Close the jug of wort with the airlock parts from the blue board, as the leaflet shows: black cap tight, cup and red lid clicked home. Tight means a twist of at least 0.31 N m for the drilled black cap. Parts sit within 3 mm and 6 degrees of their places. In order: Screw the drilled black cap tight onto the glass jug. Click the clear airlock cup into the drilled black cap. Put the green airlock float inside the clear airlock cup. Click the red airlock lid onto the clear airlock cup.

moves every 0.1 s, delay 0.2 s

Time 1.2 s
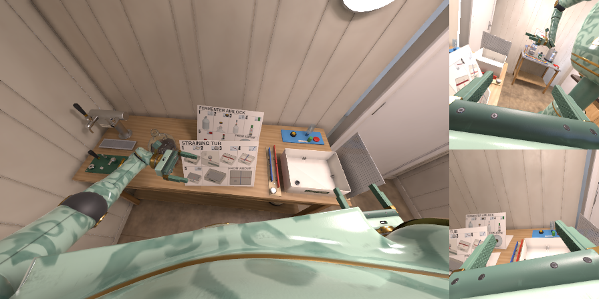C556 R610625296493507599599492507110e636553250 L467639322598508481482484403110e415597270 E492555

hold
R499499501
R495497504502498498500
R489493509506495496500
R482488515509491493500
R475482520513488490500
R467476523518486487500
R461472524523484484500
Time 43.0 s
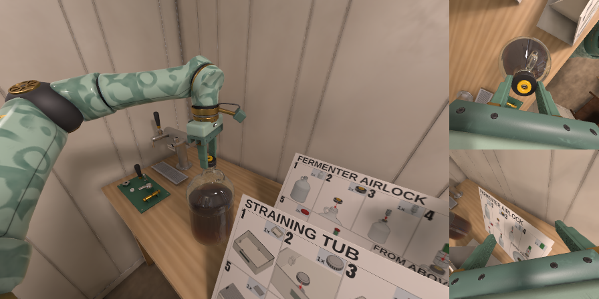C528 R624543296488563577599500515110e631548192 L488560343501600502455502411043e420517319 E526528

L500505499498507501500
hold
hold
E493500
E472500
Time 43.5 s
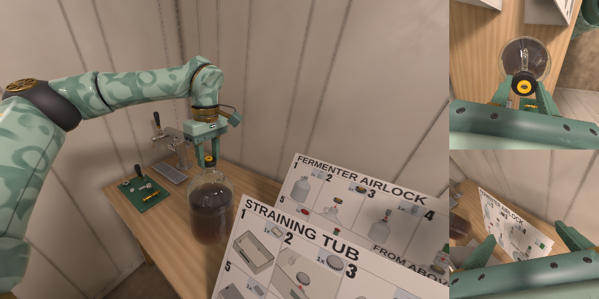C528 R624543296488563577599500515110e631548192 L488560343501600502430502429043e420516319 E526528

E440500
E406500
E378500
E359500
E353500
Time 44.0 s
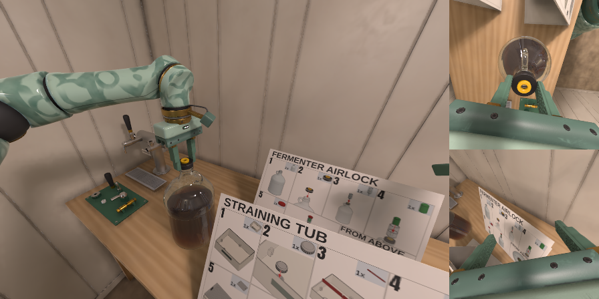C528 R613543313477563574596500529110e634548211 L472560340501600502441502419043e408516306 E518528

E361500
E381500
E412500
E448500
hold
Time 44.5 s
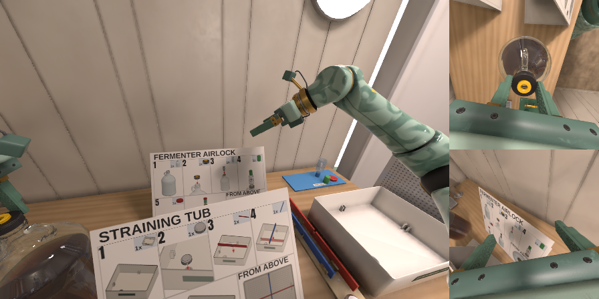C528 R519543368431563536546500589110e606548312 L400560287499600502516502401043e379516217 E472528

hold
hold
hold
hold
hold
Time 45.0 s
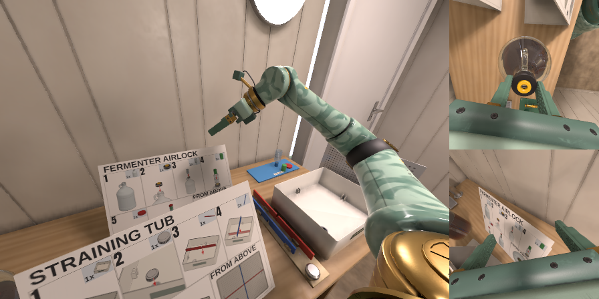C528 R493543369426563523530500596110e589548330 L391560268499600502533502406043e383516196 E462528

L501503500498502499517
L501501500
L501500500
R502500501500501500500 L501496499
R508502508500504500500 L501489499
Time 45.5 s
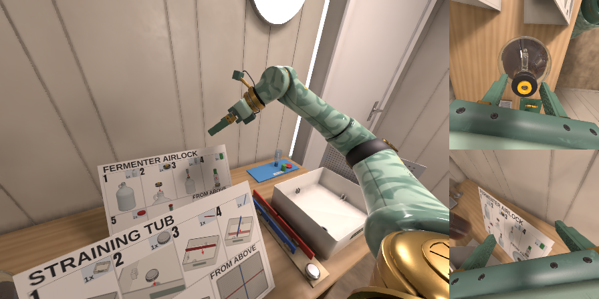C528 R493543369426563523530500596110e589548329 L391560268499600501532501405060e383516196 E462528

R515505518500509500492 L500481499500500499500
R526509532500516500500 L497472499500497498500
R535513543500522500495 L494469498501494496500
R540516548500525500500 L487477496504487493500
R541519549500525499494 L479488494506479489500
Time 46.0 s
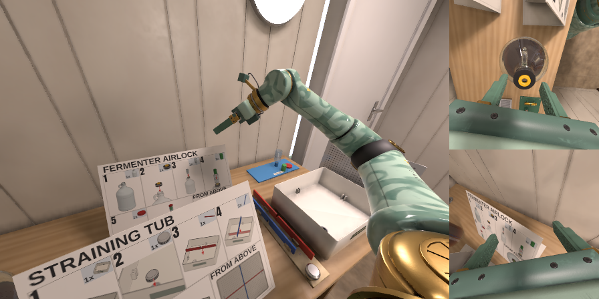C528 R499545377429563533542500591102e592548328 L391553267501600500533500406060e385512196 E462528

R541522548500525499500 L471497493508474486500
R541524547500525500495 L468502493511471485500
R541527545500525500500 L467503493513470486500
R542530542501524499495 L466502493514470488500
R543534537501524499500 L465502494515470490500
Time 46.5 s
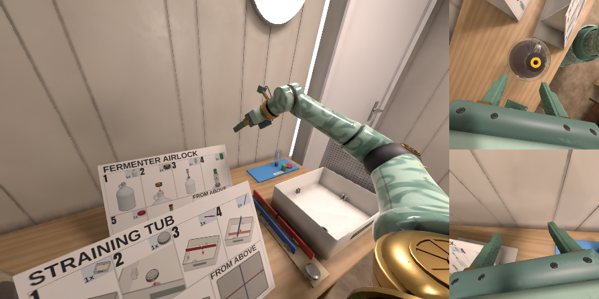C528 R521556403451563560577501563086e597549324 L379546265519597517567500426060e382517188 E462528

R546537532500524500495 L464503495517470492500
R548538524500523500500 L463502494518470494500
R550540518501522500495 L462501493519470495500
R552541512501521500500 L463500493518472497500
R551541507500520499496 L467500494516475499500
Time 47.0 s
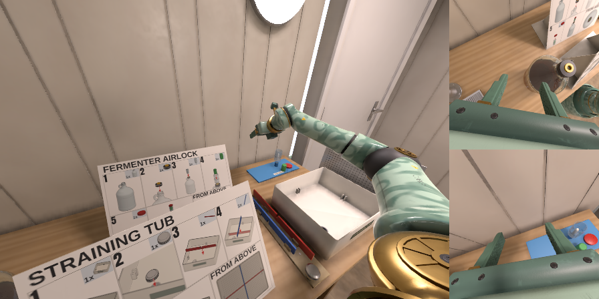C528 R544575421480564575597500525076e598552323 L359548261515582555596500472060e380531171 E462528

R549539505500519499500 L476500496512481501500
R544535503501517500500 L485500497508488501500
R533527502500512500500 L493500499504495501500
R521517501500508500500
R510508500 L500500500
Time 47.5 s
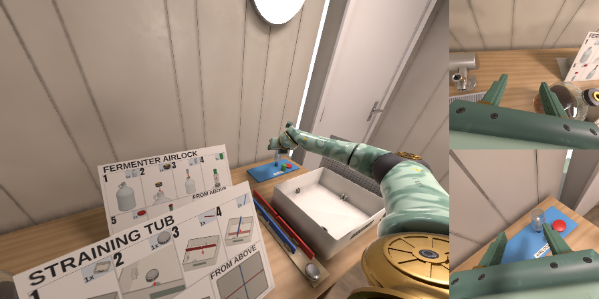C528 R570595426507563577600500490067e601554320 L344548259491565575599500512060e382539159 E462528

R503503499500502499500
hold
R500499500
R500499500
hold
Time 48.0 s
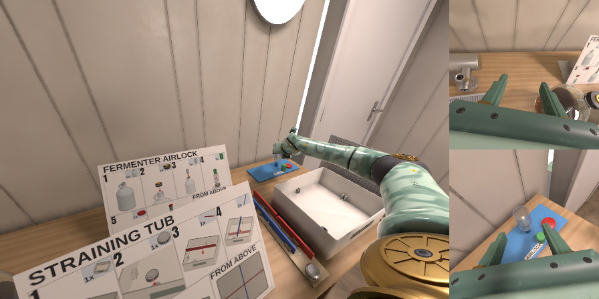C528 R575600426514563577598500483067e601555320 L343548259490564576599500513060e382539158 E462528

hold
R501507507
R502516515
R503524523e479516513
R504526527e473517515
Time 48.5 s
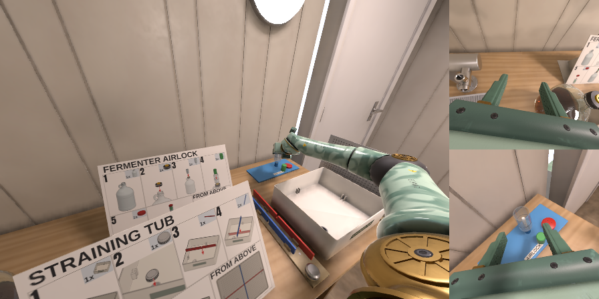C528 R575601427514563577598500483067e600556321 L344548259490564576599500513060e382539158 E462528

R504523526
R504519521
R503514515
R503509510
hold
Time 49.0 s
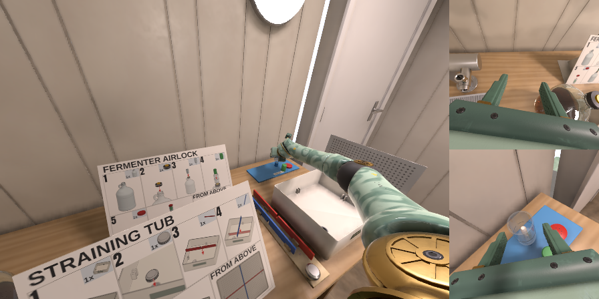C528 R577613439513563576599500483067e586564329 L344548259490564576599500513060e382539158 E462528

R501500501
hold
hold
R500500500500500501460
R500500500500500501460
